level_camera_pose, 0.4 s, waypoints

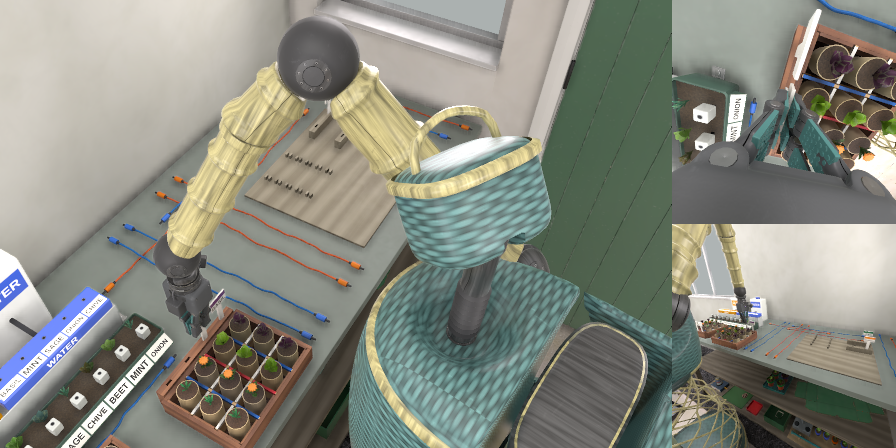R -287 1133 729, 0 100 0, 87 0 -50, 3. Base. Camera 2060, 0 75 67, 100 -1 0
R428783432500600500587500450003 B500500500

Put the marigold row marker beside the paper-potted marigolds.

R428783432500600500587500450029
